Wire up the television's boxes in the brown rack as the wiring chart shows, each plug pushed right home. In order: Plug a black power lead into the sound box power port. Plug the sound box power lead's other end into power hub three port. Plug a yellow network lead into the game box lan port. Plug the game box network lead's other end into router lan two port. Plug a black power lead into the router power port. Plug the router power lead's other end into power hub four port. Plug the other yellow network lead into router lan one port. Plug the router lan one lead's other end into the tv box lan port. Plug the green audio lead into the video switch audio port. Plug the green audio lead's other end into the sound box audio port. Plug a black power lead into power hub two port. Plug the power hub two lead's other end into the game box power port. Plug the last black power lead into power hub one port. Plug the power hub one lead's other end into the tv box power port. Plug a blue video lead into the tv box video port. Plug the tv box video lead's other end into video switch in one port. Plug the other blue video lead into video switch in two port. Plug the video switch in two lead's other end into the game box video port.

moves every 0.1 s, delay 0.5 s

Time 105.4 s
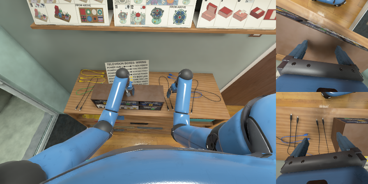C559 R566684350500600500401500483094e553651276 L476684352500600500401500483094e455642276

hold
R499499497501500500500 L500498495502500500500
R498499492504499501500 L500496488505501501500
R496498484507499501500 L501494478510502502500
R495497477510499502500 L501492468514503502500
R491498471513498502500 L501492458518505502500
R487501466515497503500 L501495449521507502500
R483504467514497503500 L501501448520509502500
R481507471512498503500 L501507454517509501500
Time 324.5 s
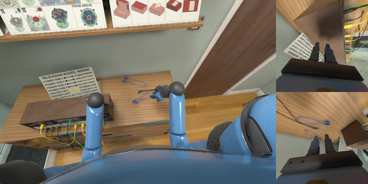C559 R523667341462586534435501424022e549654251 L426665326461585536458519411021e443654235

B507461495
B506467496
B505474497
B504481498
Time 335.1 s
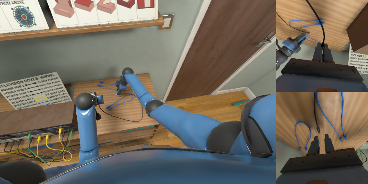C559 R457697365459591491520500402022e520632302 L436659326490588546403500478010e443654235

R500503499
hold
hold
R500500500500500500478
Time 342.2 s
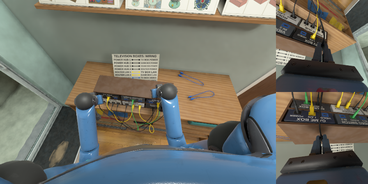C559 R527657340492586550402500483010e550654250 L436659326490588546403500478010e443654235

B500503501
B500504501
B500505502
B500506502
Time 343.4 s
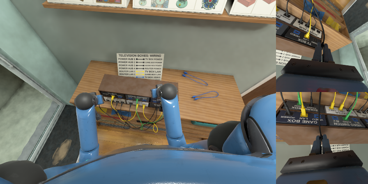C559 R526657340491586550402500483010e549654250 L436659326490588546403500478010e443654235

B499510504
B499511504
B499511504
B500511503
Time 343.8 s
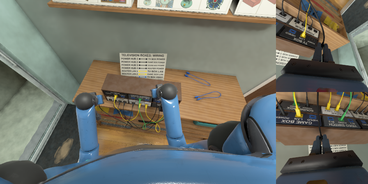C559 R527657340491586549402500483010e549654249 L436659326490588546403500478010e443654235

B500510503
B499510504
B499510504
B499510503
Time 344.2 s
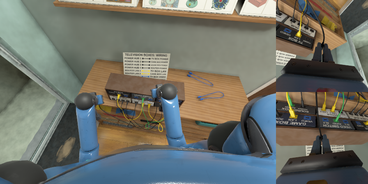C559 R526657340491586550402500483010e549654250 L436659326490588546403500478010e443654235

B500509503
B500509503
B500509503
B499508503
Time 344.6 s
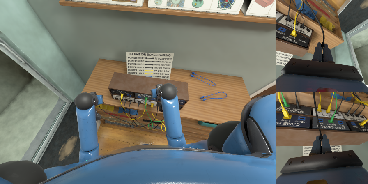C559 R526657340491586549402500483010e549654249 L436659326490588546403500478010e443654235

B499507502
B499506502
B500506502
B500505502
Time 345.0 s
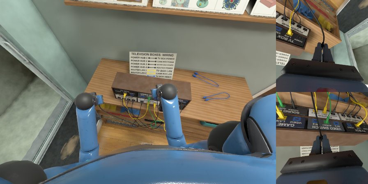C559 R527657340491586549402500483010e549654249 L436659326490588546403500478010e443654235

B500504501
B500503501
hold
hold
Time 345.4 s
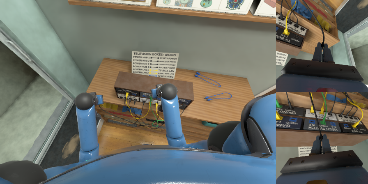C559 R526657340491586550402500483010e549654250 L436659326490588546403500478010e443654235

hold
hold
hold
hold
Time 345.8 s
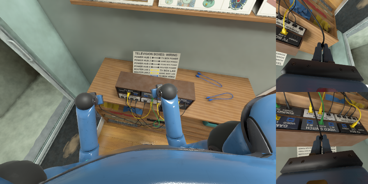C559 R527657340492586549402500483010e549654249 L436659326490588546403500478010e443654235

hold
hold
hold
hold
hold
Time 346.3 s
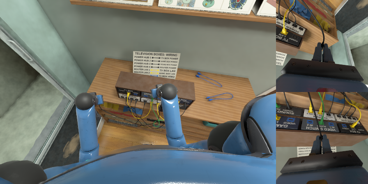C559 R526657340491586550402500483010e549654249 L436659326490588546403500478010e443654235

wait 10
L505510503499504497500
L511522507497509493500
R499500500 L517532509497513489500
R497500500500501500500 L522540511497515485500
R490501499499503500500 L528547513497516481500
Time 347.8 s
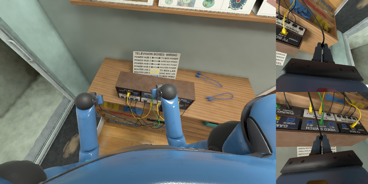C559 R527657340491586550402500483010e549654250 L436659326490588546403500478010e443654235

R481502498498505500500 L531549515498516479500
R467503496497509500500 L532547519499514483500
R457502493497512500500 L531544523499512488500
R463501492498510500500 L527536526499508493500
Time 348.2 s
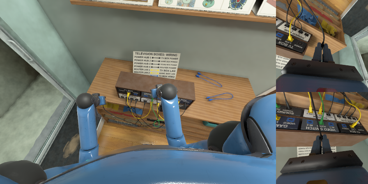C559 R526657340492586550401500483010e549654250 L443673330511590541401515495010e443654234

R476500494499507501500 L521526527500504496500
R489500496500503501500 L516516525500502498500
L512509520
L507503512
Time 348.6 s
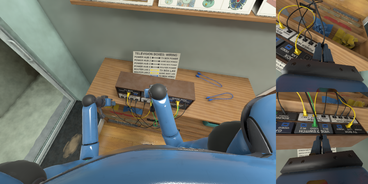C559 R513658338499588547400500496010e546654255 L457693338542585533409539515010e442654241

R500499500
hold
hold
hold
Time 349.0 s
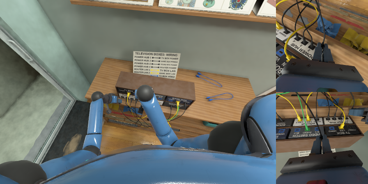C559 R506659336501588547400500502010e544654257 L464702349546583530411543518010e442652251

L500500500
L500500501
L501500503501500501500
L501500504
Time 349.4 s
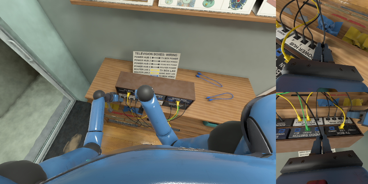C559 R506658337501588547400500502010e544654257 L465702350546583530411543518010e442652252

L501500504
L501500505
L501500505
L501500505
L501500506500500500500
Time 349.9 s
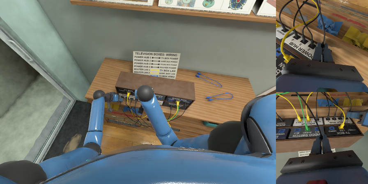C559 R506658337501588547400500502010e544654257 L465702351546583531411542518010e442652253

L502500507
L502500508
L502499509
L501499507
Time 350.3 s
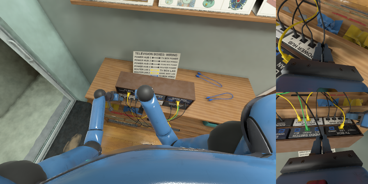C559 R506658337501588547400500502010e544654257 L465703353546584531411542518010e442651255

hold
hold
L500499502502499500515
L500499499502499500512
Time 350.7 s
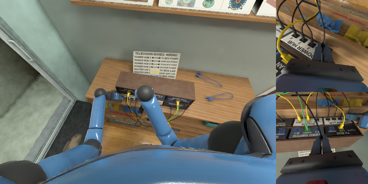C559 R506658337501588547400500502010e544654258 L465703354546584530411542518010e442651257

L500499498501500500500
L500499498
hold
L499499498
L494492495
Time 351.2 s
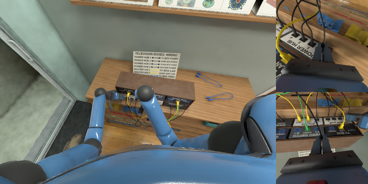C559 R506658337501588547400500502010e544654257 L465703354545584530411542518010e442651256

R499500500500501500500 L489483492
R495501500 L481474489501498500500
R489501500499502500500 L473467486502495502500
R482502500499503500500 L466464482502493504500
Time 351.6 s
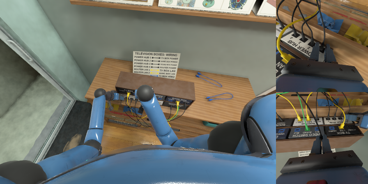C559 R506658337501588547400500502010e544654257 L465702353545584531411541518022e442651255

R475502501499504500500 L460462481503490505500
R470505502499504500500 L459461480503488506500
R465508503499505500500 L459462479503488507500
R459513506499505500500 L460462479503488508500
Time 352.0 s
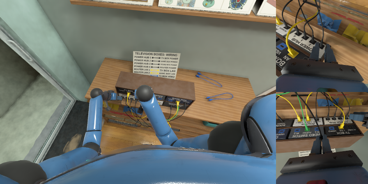C559 R505659336501588547400500503010e542654258 L458694349544583533410541517022e441653249

R454517508498505501500 L461461480503488509500
R452522511498505501500 L463463480503489510500
R455526513499504501500 L467467482503490510500
R467528515499503501500 L476476486502492507500
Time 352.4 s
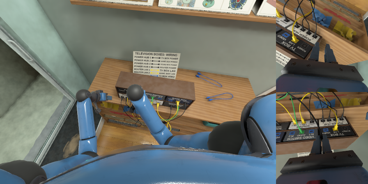C559 R493661337505589545400500510010e535652264 L442677341531585543406533504022e440654242

R481528518 L486485491501495504500
R494524518 L494492496500497502500
R502518515500500501500 L498497499
R503509508 L500499500500500501500
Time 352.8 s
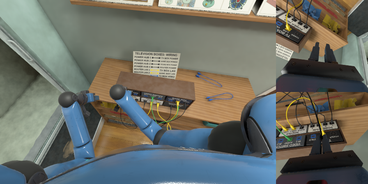C559 R473669341509590542402501518010e523648271 L425660332512585551403520489022e440654239

hold
hold
hold
hold
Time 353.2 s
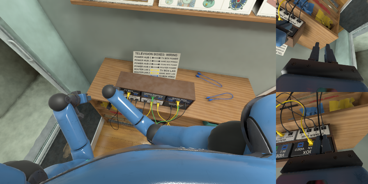C559 R466681349509591541402501520010e520646274 L420654328504585553403515483022e440654239

hold
hold
hold
R500499501
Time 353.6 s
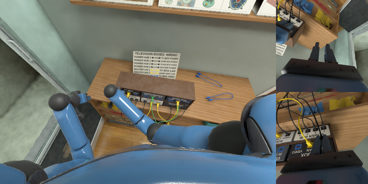C559 R467682350509591541402500520010e521646275 L419654328503585553403514483022e440654239

R500499503
R500499504
R501499504
R501500505
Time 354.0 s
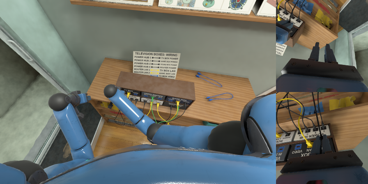C559 R467682350509591541402500520010e520646274 L419654328503585553403514483022e440654239

R501500505
R501500506
R501500507
R502500508
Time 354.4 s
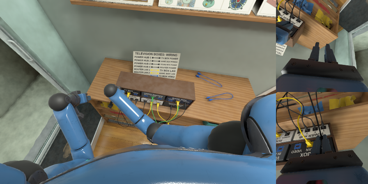C559 R467682351509591541402500520010e520646275 L419654328503585553403514483022e440654239

R502500509 L500501501
hold
R501500506
hold
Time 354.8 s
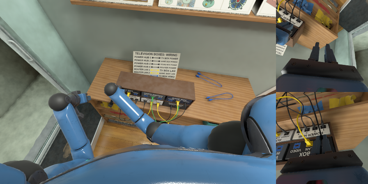C559 R467682353509591540402500520010e520645277 L419654328503585553403514483022e440654239

hold
hold
hold
hold
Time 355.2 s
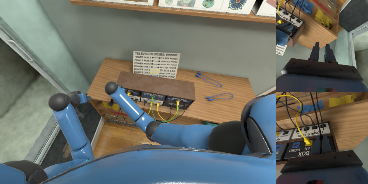C559 R467682354509591540402500520010e520645278 L419654328503585553403514483022e440654239

hold
hold
hold
hold
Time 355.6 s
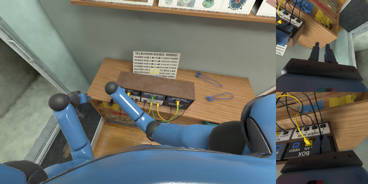C559 R467682354509591540402500520010e520645278 L419654328503585553403514483022e440654239

hold
hold
hold
hold
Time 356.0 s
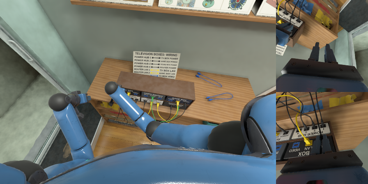C559 R467682354509591540402500520010e520645278 L419654328503585553403514483022e440654239

hold
hold
hold
hold
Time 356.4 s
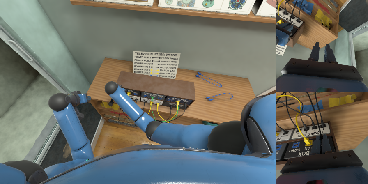C559 R467682354509591540402500520010e520645278 L419654328503585553403514483022e440654239

R501500503502500500514
R500500500502500500512
hold
R500499499
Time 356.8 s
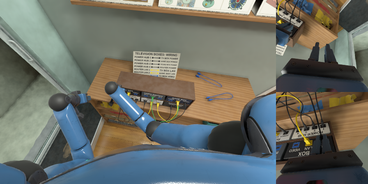C559 R467682354509591540402500520010e520645278 L419654328503585553403514483022e440654239

hold
R500498497
R499490494
R498480489500498500495
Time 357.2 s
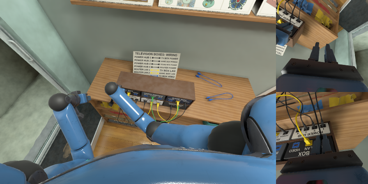C559 R467682353509591541402500520010e520645276 L419655328503585553403514483022e440654238

R501469484500491499500
R506463481501483498500
R512466485501476498500
R517475491501472497500
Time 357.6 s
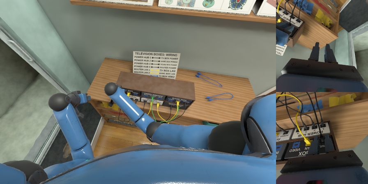C559 R467681352509591541402500520022e520646276 L419655328503585553403514483022e440654239

R520484498500470496500
R521491503500470496500
R521494504501470496500
R521495504502470497500
